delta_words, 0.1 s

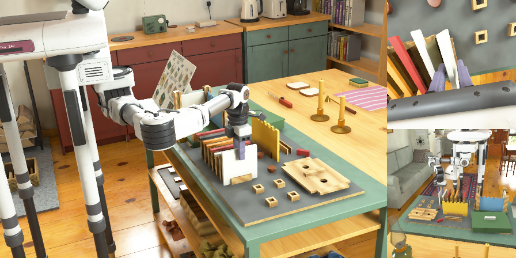R 111 690 1375, 1 100 0, 34 0 -94, 24. Base. Camera 807, -3 39 92, 100 7 0

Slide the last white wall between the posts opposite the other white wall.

R right 0 close 24 B500500500
